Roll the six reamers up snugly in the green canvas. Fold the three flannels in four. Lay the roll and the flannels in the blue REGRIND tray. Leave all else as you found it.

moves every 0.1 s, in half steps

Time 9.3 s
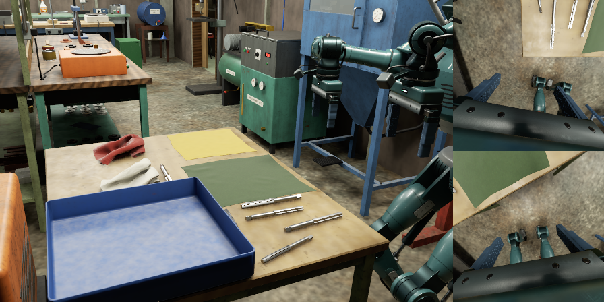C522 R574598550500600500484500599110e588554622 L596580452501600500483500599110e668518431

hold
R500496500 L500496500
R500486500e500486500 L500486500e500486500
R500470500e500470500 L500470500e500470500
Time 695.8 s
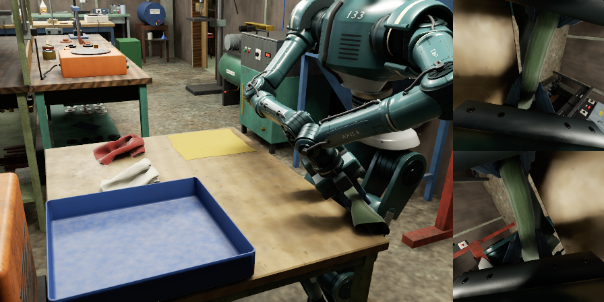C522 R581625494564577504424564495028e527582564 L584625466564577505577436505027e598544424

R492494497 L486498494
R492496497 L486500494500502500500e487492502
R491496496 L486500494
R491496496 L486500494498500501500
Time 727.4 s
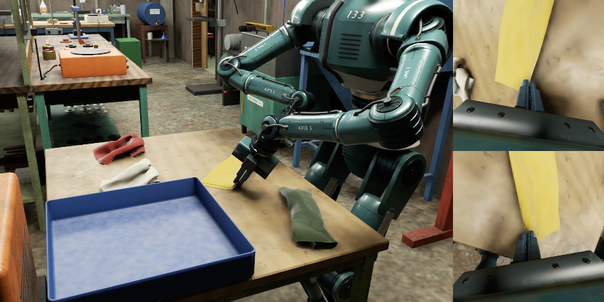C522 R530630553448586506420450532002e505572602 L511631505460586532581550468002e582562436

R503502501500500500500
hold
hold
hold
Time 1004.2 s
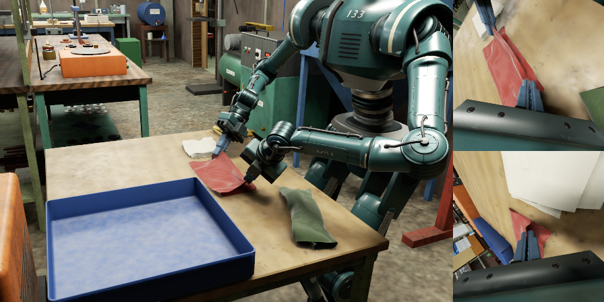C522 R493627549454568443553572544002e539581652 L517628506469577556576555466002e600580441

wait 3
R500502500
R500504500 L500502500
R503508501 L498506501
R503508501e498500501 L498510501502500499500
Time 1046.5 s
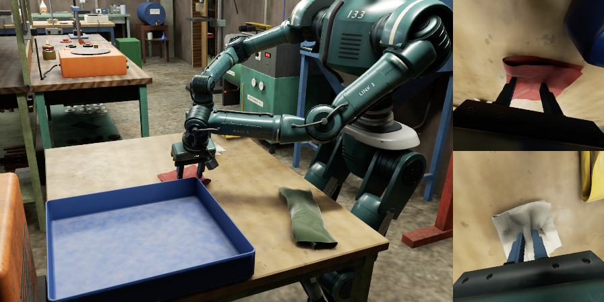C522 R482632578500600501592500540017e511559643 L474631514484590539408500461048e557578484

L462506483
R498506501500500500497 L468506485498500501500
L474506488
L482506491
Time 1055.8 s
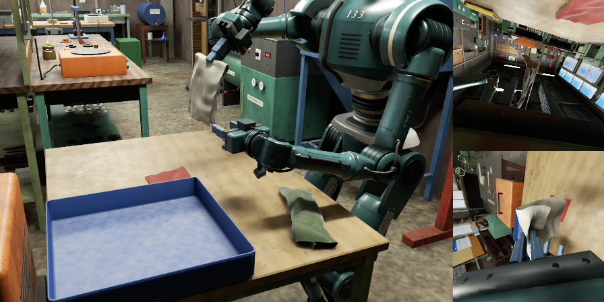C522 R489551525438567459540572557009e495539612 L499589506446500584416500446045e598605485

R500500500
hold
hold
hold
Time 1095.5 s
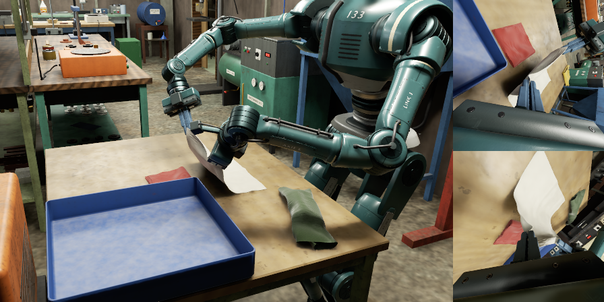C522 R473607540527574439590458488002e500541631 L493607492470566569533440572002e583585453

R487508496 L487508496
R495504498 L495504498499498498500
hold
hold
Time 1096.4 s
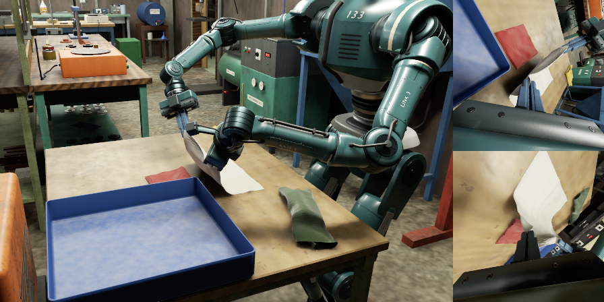C522 R471608540525574438590459488002e499542630 L492607491471567568535441573002e581584453

R512498505495488516500 L513500504493518521500
R512498505494486519500 L514500506490522525500
R513498507493486521500 L514500506489524528500
R513498507493486521500 L515500508489524528500
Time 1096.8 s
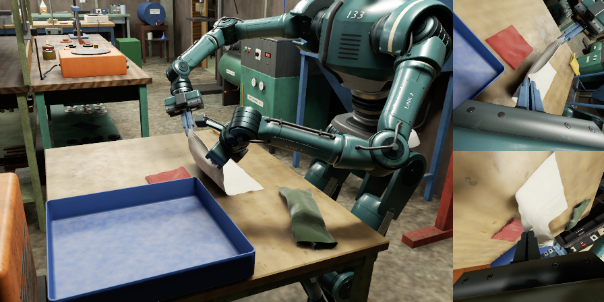C522 R474608541521575437596471498002e501541634 L495607493469567568556455569002e585585452

R513498507493486521500 L515502508489524528500
R512498505493484521500 L515502508489524528500
R513500507493486521500 L515502508488524526500
R515502508496488522500 L517502507488524526500
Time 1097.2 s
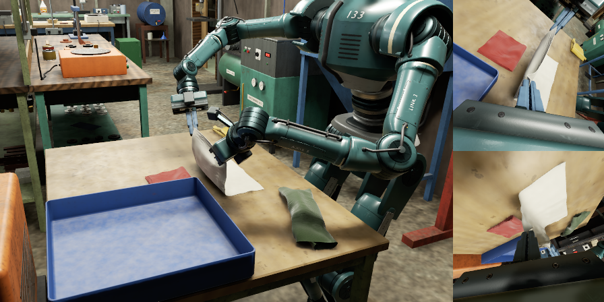C522 R477607543515575435599490511002e503541639 L498608495468566568577476559002e588586451

R516506510496488524500 L517504507488526524500
R515506508496488524500 L517506507486526525500
R515508508498490523500 L517508507485526523500
R516510510499492525500e508484516 L518508509485524523500
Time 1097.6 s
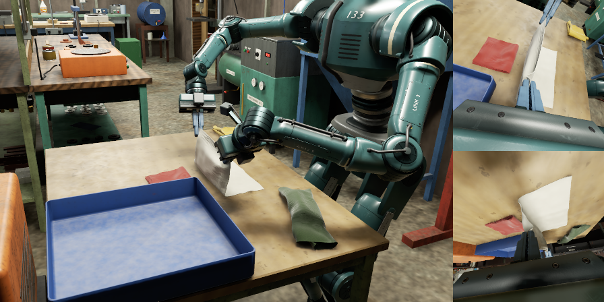C522 R480609544506576435598508519002e506541643 L502609496469568567589496545002e591587450

R516508510499492525500e508484516 L517508507485524523500
R515506508499492525500e510494515 L517508507483526524500
R516510510499492525500e511496517 L520508508485526523500
R518510509500492527500e509496513 L520510508485526523500
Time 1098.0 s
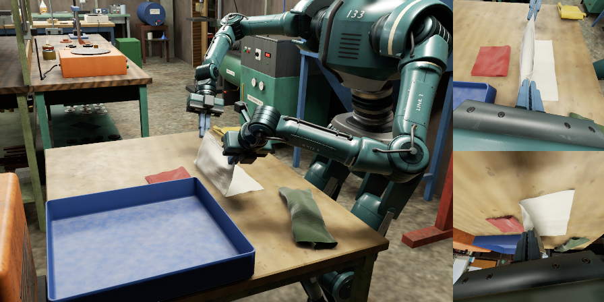C522 R484611547496575434593527524002e507538646 L506611498470570565595517526002e594587449

R518512509500492527500e510498515 L520514508485526523500
R518516509503492528500 L518514509485526523500
R521522510505492529500 L521520510487526522500
R522522509505492529500 L522524509487528522500
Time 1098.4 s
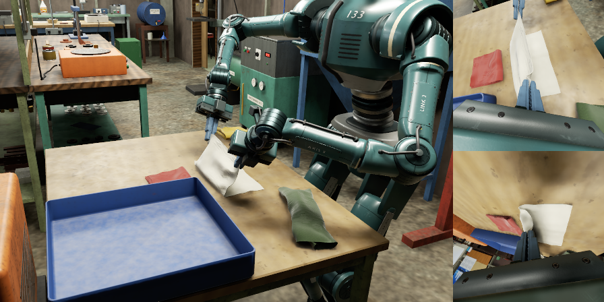C522 R487614548485575435586542529002e510540649 L510614500470572563594533508002e598587448

R522522509504494530500 L522522509485528523500
R521522510504494530500e525544519 L521522510485526523500
R521522510506494530500e529552517 L521524512486526521500
R521524510506494530500e528550511 L522526509486526521500
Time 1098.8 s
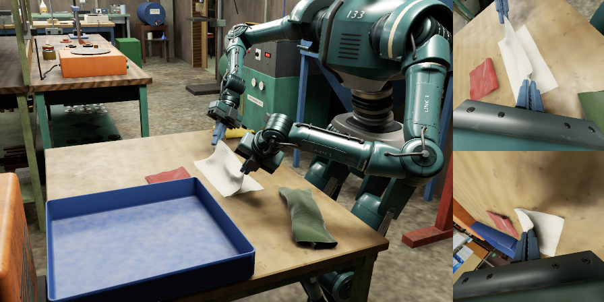C522 R493619551471572437572560536002e514549653 L515620503471574560585549482002e602588447

R521528510509496531500e526550507 L522528509486526521500
R518528509511496530500e524548504 L523530511488526520500
R517526507511498526500e522546500 L521528510489522519500
R514522506508500521500e522540500 L517524507492516515500
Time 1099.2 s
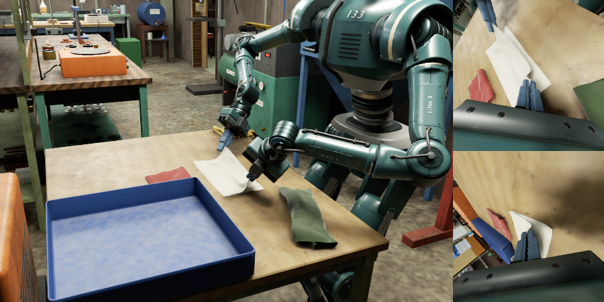C522 R496625552458570442558570542002e520558654 L520626505470575559573558463002e605589447

R509516504505500515500e518530500 L512516505496510509500
R504508503e512518501 L506508504497506504500
R501502502502500504500
hold
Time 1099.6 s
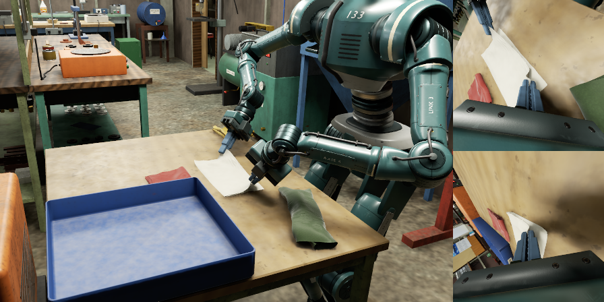C522 R497627553454568443554572543002e522563654 L521628505471575559570559460002e607589447

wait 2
R500502500 L498502501
R500504500
R501508502500498500500e511508504 L499506503
R503510505e514510506 L502508504499500503500
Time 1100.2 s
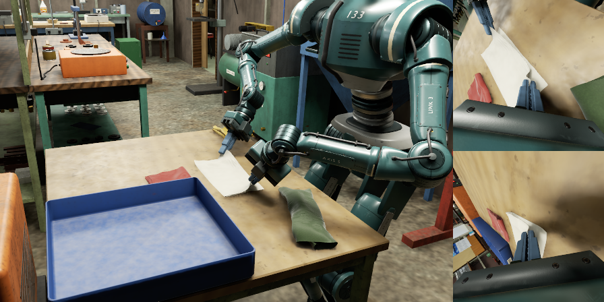C522 R497628553454568443553572544002e523564654 L521628505471575559570559460002e607589447

R501510506e512508505 L502508504
Re508506503 L501506502
R500502500
hold
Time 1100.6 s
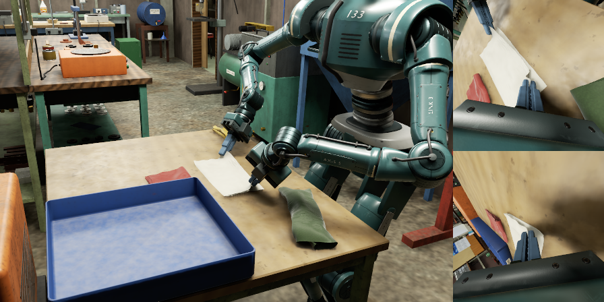C522 R498629554455568443553572544002e525565655 L521629506470575558570559459002e607589448

hold
hold
R500498500500500500515 L500498500500500500515
hold
Re505506502
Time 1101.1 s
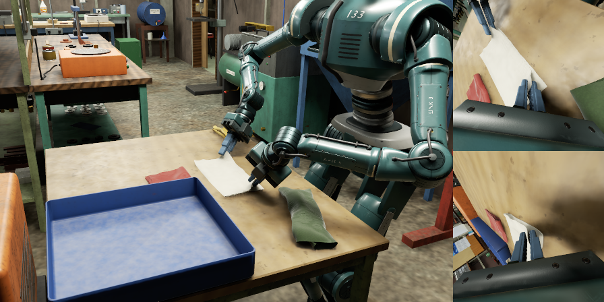C522 R498629554454568443553572544008e525565655 L521629506470575558570559459006e607589448

hold
hold
hold
hold
R500498500
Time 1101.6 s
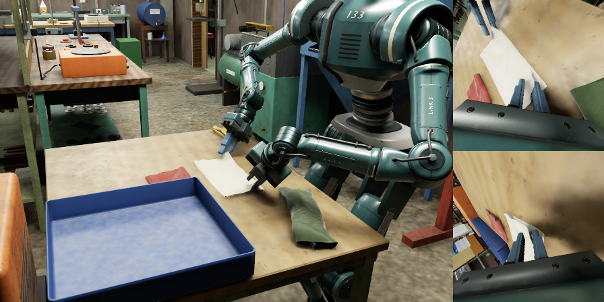C522 R498629554454568443553572544017e526566655 L521629506470575558570559459017e607590448

Re508504503 L500498500
R498496501 L500496500
R501496502e509506504 L502496499
R502494504e510504506 L503496496501498497500
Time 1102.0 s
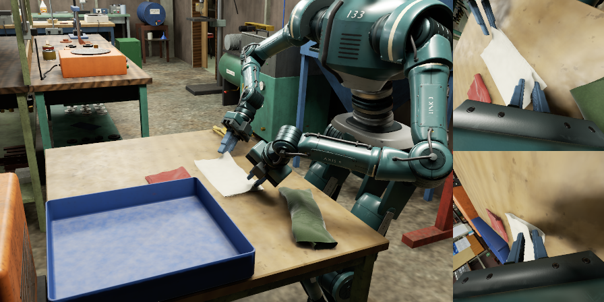C522 R498628554455568443553572544017e527567656 L521629506470575558570559460017e607589448

R506494508e513502509 L505492488
R512492514e516494514 L509486482500500500500
R517492521e519492520 L512484476
R518488522e518486522 L512480471
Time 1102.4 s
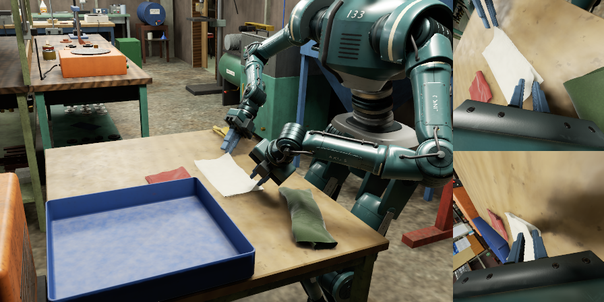C522 R500626558454568443553572544017e530566659 L523626502470575558570559460017e609587445

R515482521 L511476472
R513474516 L508470476
R511470513 L505468479
R508468512 L503468483
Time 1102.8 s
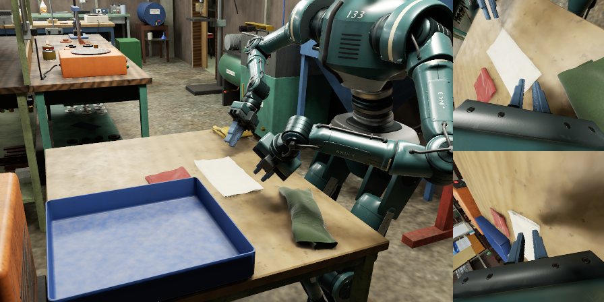C522 R503620561455568443553572544017e532561663 L525619497470576558570559460017e612584441

R504474509 L502474486
R502484504 L501484493
R503492501 L501494497
R500498500
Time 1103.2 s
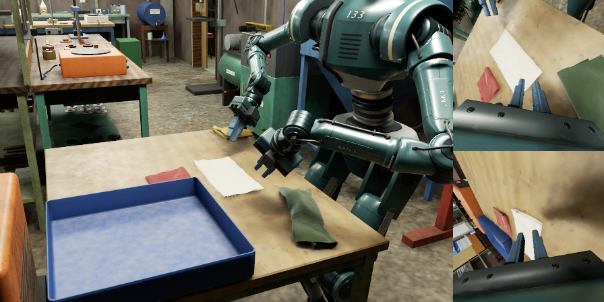C522 R504617562454568443553572544017e532558665 L525616495470575558570559460017e612582440

hold
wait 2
R500500500502500499533 L500500500499498498533
R499500498502498499500 L498500501498496496500
R497502495507494496500 L495502503496492493500
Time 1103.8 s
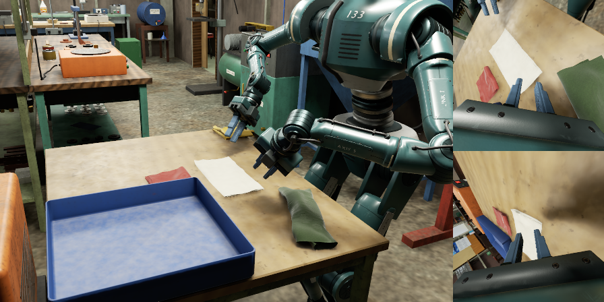C522 R504617562455569443553572545028e532558664 L525616495470576557572558461031e612582440

R495504489512490496500 L492504506495486489500
R491502487518488495500 L489504510493480486500
R490502485521484496500 L486504512491476482500
R491502482522482495500 L485504510489474479500
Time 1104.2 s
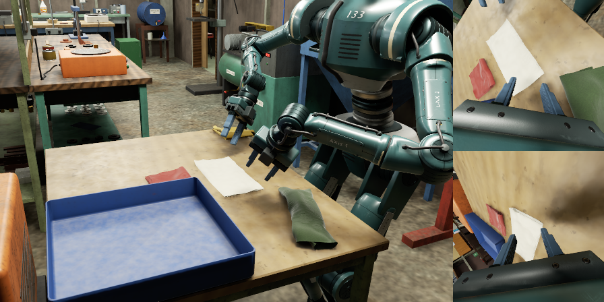C522 R502618559462576448550564558050e527560660 L523617497471582550582548468050e607583442

R491504482523482493500 L485504510489474479500
R489504483523482493500 L486504512490474480500
R489504483522482495500 L486506512490474480500
R491504482522482495500 L487506511489474479500
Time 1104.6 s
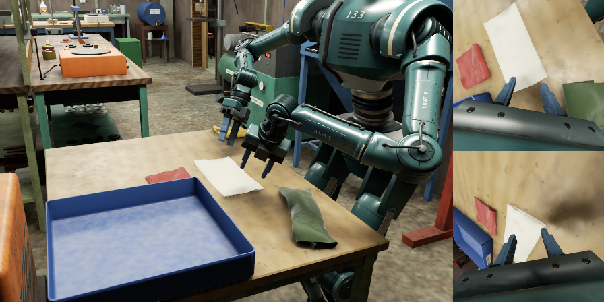C522 R500619555471586458544551574050e520562653 L520618499476589538593532482050e598585445

R489502483522482495500 L485506510489474479500
R489504483521482494500 L486506512490474480500
R489508483521484494500 L487508513488474481500
R491510482522484491500 L487512513487472482500
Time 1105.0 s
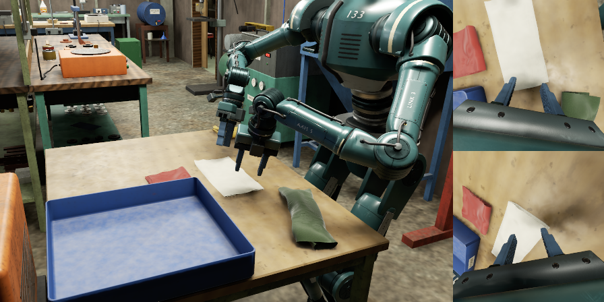C522 R498620552480593469536536586050e514564643 L517620502484595527599517499050e588586451

R489512483522482491500 L487516513486472485500
R489514483521482489500 L485516514487472487500
R490516485521482489500 L485516514485472488500
R490516485521482489500 L485518514484472486500
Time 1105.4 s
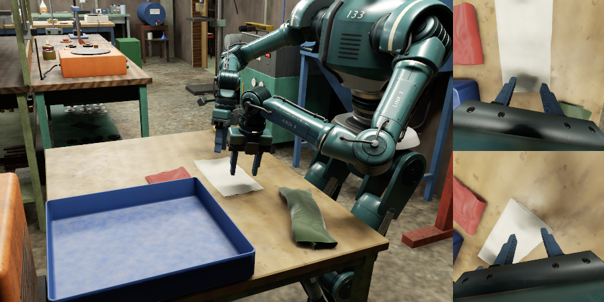C522 R496623548489598481527521594050e508565632 L514623504489598516598508517050e580586458

R490516485521484489500 L485518514484472486500
R493516486520484490500e480496447 L487518513487476487500
R494516487516486492500 L487516511488478490500e477504539
R493514490511490495500 L493518508492484493500
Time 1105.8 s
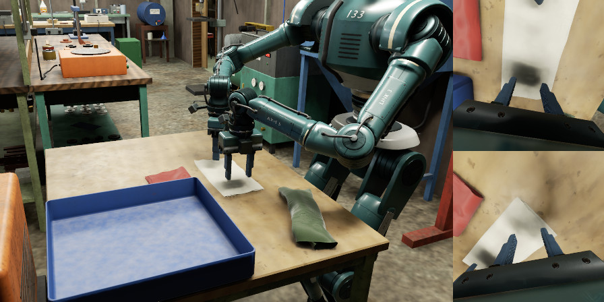C522 R494627545499600496515504599050e504565621 L510627507498600503593501537050e573587466

R496516493507494496500 L496518506494490496500
R499518498 L497518504
R500518500 L498516501
R500514500 L500514500
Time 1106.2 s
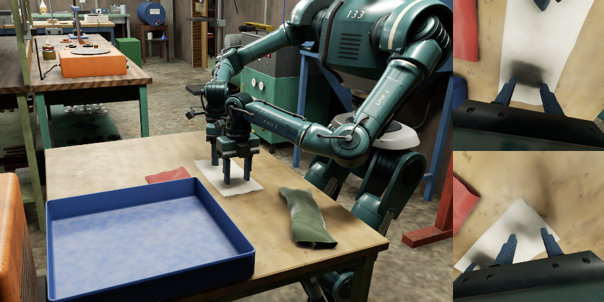C522 R493630544501600500512500599050e504567617 L509631508500600500591500541050e572587469

R500510500 L500512500
R500508500
L500504500
hold
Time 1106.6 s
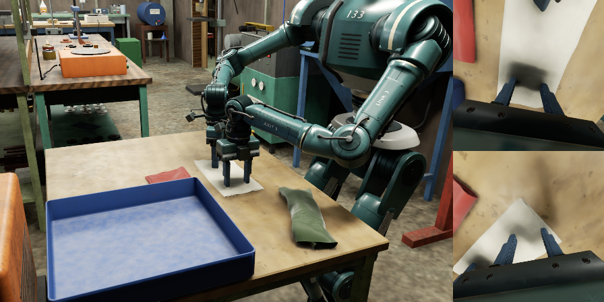C522 R493632544501600500512500599050e504567617 L510633508500600500591500541050e572588469

hold
hold
Le493490490
Le484470472
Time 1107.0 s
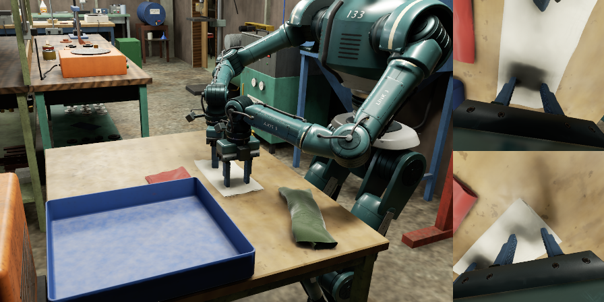C522 R493632544500600500512500599050e504567617 L510633508500600500591501541050e572587468

L497498499e476454461
Le471448461
L500500500e471448465
Le473446469
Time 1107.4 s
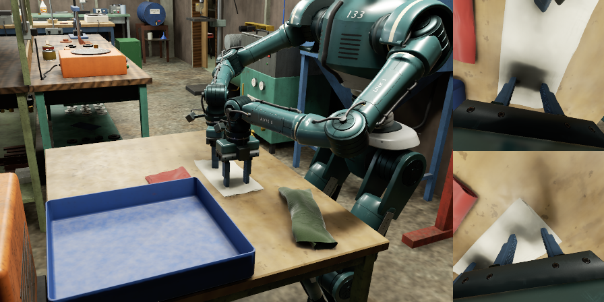C522 R493632544500600500512500599050e504567617 L509633508500600500591500541050e567577460

Le471442474
Le472440480
L500500500500502500500e472438485
Le470436490
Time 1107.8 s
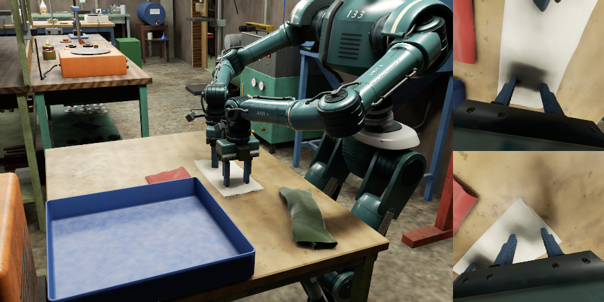C522 R493632544500600500512500599050e504567617 L510633508500600500591500541050e561564456

Le477448494
hold
hold
hold
R500502500
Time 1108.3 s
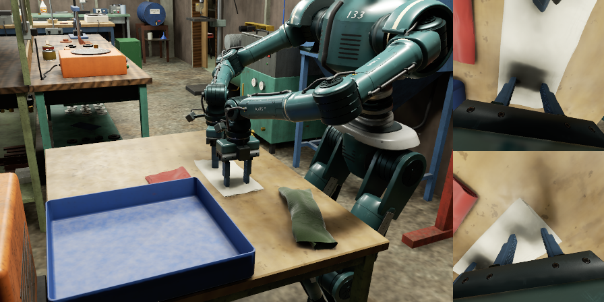C522 R493632544500600500512500599050e504567617 L510633508500600500591500541050e558558455

L500502500
R500504500
R500504500 L500504500
R500506500 L500504500
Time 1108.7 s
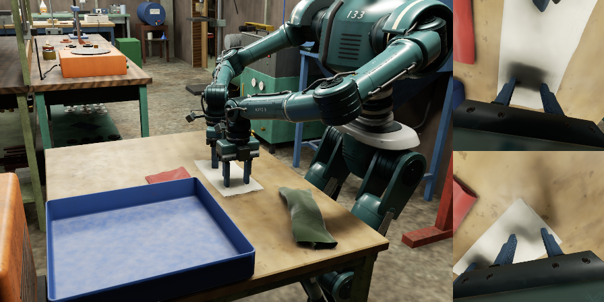C522 R493632544500600500512500599050e504567617 L510633508500600500591500541050e558558455

L500504500
L500506500
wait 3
R500504500500498500500 L500504500500498500500
R500504500500496500500 L504502503500496500500
R499504498500490500500 L512502505500490500500
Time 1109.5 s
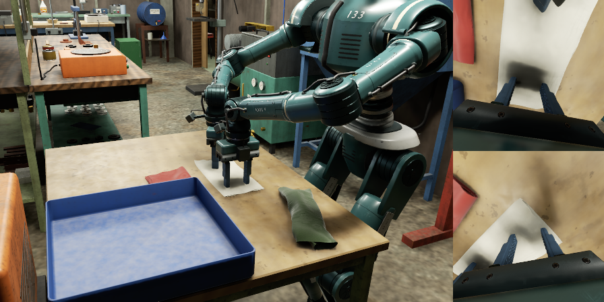C522 R493632544500600500511500599050e504568617 L510633508500600500591500542050e558558455

R499504498500484500500 L519504506500484500500
R499504498500478500500 L525504510500478500500
R500504496500474500500 L529502512500476500500
R500502496500472500500 L530504516500474500500
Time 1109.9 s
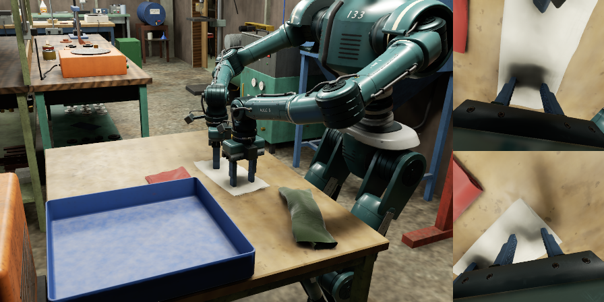C522 R493632544500600500497500600050e504567616 L515633510500600500584500554050e559559454

R500504496500472500500 L531504518500472500500
R500504496500472500500 L531504518500472500500
R502504495499474498500 L531504518500474500500
R503504492499474498500 L531504518500474500500
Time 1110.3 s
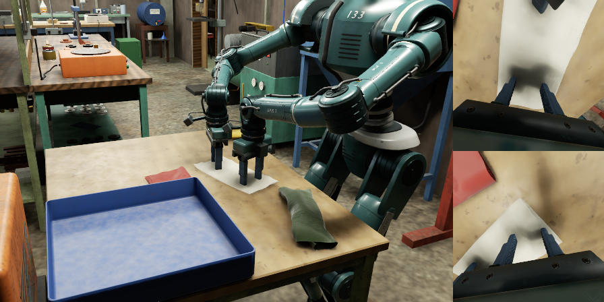C522 R493632543500600500479500598050e503566615 L520633513500600500573500568050e561562454

R503504492500472500500 L530504519500472500500
R504502491500472500500 L528504520500472500500
R504504491499472498500 L529504521500472500500
R506504490499472498500 L528504524500472500500
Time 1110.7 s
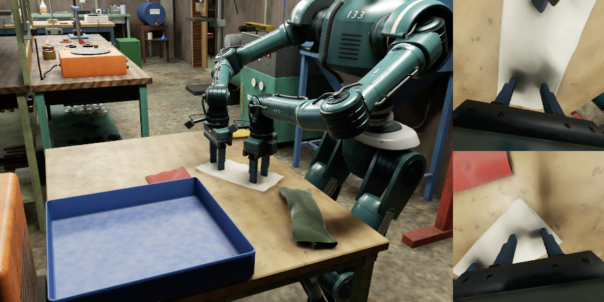C522 R494632541500600500458500591050e503566614 L527633518500600501556500583050e562565454

R506502490500472500500 L528502524500474500500
R508504489500472500500 L525504523499474498500
R508504489499472498500 L523504524500472500500
R508504489499474498500 L524502526500472500500
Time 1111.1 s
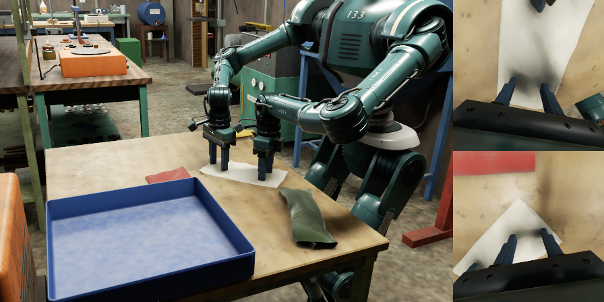C522 R495632539500600500440500580050e502565612 L532633523500600500538500592050e563568456

R510504488500474500500 L524502526500474500500
R512504487500472500500 L522504525500474500500
R512502487499472498500 L521502523500472500500
R510504488499472498500 L519502524500472500500
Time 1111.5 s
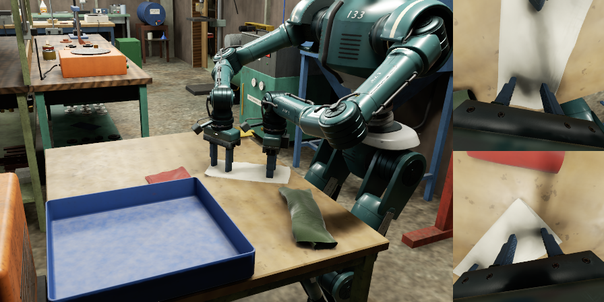C522 R497632537500600500428499569050e502565610 L536633528500600500522500598050e563572459

R510504488500472500500 L515502526500474500500
R512504487500472500500 L513502527500474500500
R513504487499472498500 L513502527500472500500
R513504487499474498500 L513502525500472500500
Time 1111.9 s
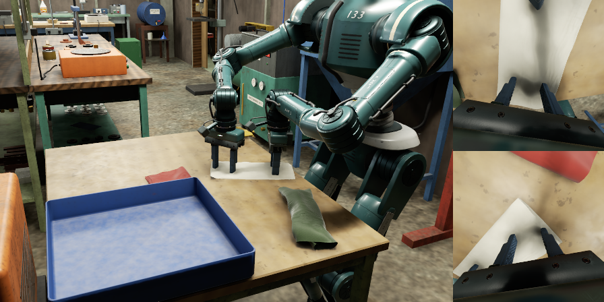C522 R500632534500600500414500551050e502565607 L539633534500600500499500600050e564576464

R513504487499474498500 L513502525500472500500
R515504486500472500500 L511502526500474500500
R515504486500472500500 L508504525500474500500
R516502487499472498500 L508502525502474499500
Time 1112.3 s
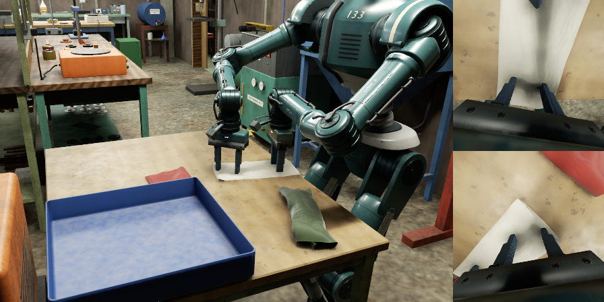C522 R502632531499600500406499533050e501565604 L542633539499600500480500598050e564580468

R516502487499474498500 L507502523502474499500
R514504488500478500500 L505502520499476498500
R513504491500482500500 L506502517499482498500
R509502496499488498500 L504502512500490500500
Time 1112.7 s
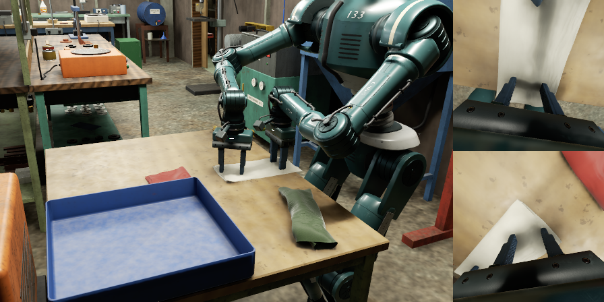C522 R505632529499600500401499517050e501564602 L543633543500600500464500593050e565583473

R504502498499494498500 L503502505500494500500
R501504497 L501504502500498500500
hold
hold
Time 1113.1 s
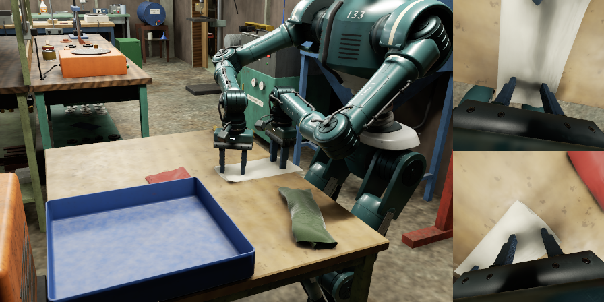C522 R506632528500600500401500514050e501564602 L543633544500600500461500592050e565583473

R500502500500500500496 L500502500500500500512
R500500500 L500500500
R501494502 L500494500
R504480507499504498500 L502482499503502501500
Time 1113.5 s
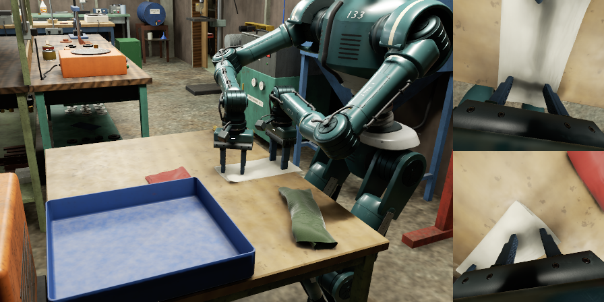C522 R506632528499600500401499514046e501564602 L543633544500600500461500592062e565583473

R506466517498508496500 L503472496505502502500
R512464532496516496500 L507472492508500503500
R519468546492526493500 L511476490512500505500
R522474558491532491500 L515482490514500506500
